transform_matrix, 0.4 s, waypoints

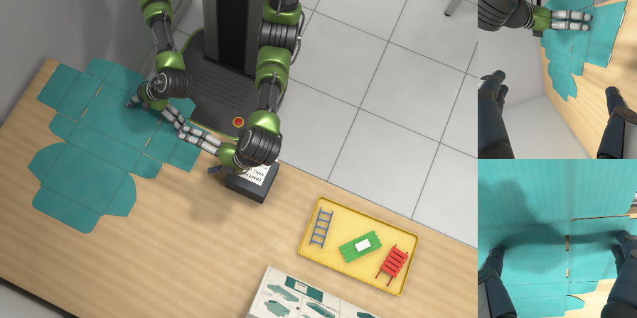R 475 2 8, 14 1 -99, -1 100 1, 126, tips 0 -90 136, 12 89 137, -12 89 138. L 567 197 173, 7 -87 -50, 12 50 -86, 126, tips 0 84 140, 12 -83 141, -12 -83 141. Base. Camera 954 470 1489, -30 -12 -95, -43 90 2
right matrix: -0.990 -0.008 0.141 0.475 -0.007 1.000 0.010 0.002 -0.141 0.009 -0.990 0.008; gripper: 0.126; thumb: 0.000 -0.090 0.136; index: 0.012 0.089 0.137; middle: -0.012 0.089 0.138
left matrix: -0.990 0.120 0.070 0.567 -0.001 0.501 -0.865 0.197 -0.139 -0.857 -0.496 0.173; gripper: 0.126; thumb: 0.000 0.084 0.140; index: 0.012 -0.083 0.141; middle: -0.012 -0.083 0.141
base: 0.000 0.000 0.000

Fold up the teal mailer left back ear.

right matrix: -0.990 -0.003 0.140 0.477 0.000 1.000 0.016 -0.020 -0.140 0.016 -0.990 0.023; thumb: 0.000 -0.089 0.137; middle: -0.012 0.088 0.138
left matrix: -0.990 0.120 0.070 0.567 -0.001 0.501 -0.865 0.197 -0.139 -0.857 -0.496 0.172
